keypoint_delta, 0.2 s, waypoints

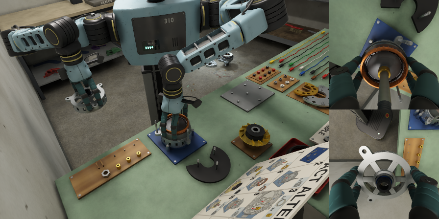R -296 411 574, 0 100 0, 59 0 -81, 101, tips 19 -58 132, 19 59 132, -19 59 132, -19 -59 132. L -9 528 535, 0 100 0, -40 0 -92, 92, tips 19 54 132, 19 -54 132, -19 -54 132, -19 55 132. Base. Camera 611, -6 65 76, 100 9 0

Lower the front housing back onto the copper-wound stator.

R500499501509500487491500511t499531502i502452499m502453499r502544500 L500501500507501514495501488t499481502i501531501m501528501r501469501 B500500500
